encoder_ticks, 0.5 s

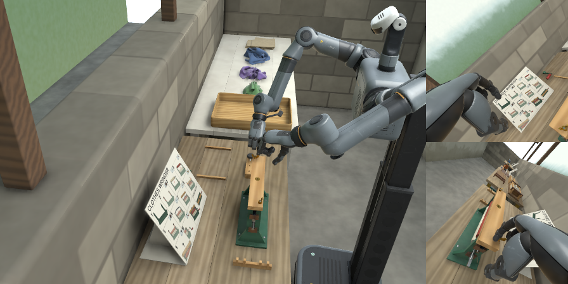R joints 106 33 -136 98 39 14 57, 512 52 245, 0 2 -100, 9 100 2, 32, tips 16 11 123, 26 75 124, 6 44 75, -13 40 67. L joints 34 146 -72 119 24 30 83, 443 491 512, 28 -7 -96, -93 24 -28, 26, tips 16 -18 124, 26 -75 125, 6 -44 75, -13 -40 67. Torso joints 827. Base. Camera 395 1559 1225, 18 -83 -53, -97 -23 2
3253,2419,503,3160,2494,2210,2691,32,16,11,123,26,75,124,6,44,75,-13,40,67,2437,3709,1232,3405,2319,2389,2991,26,16,-18,124,26,-75,125,6,-44,75,-13,-40,67,827,0,0,2048

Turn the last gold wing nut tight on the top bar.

3259,2339,475,3062,2512,2269,2734,37,16,12,123,27,86,125,6,44,75,-13,40,67,2437,3710,1231,3406,2319,2389,2990,25,16,-18,124,26,-75,124,6,-44,75,-13,-40,67,826,0,0,2048
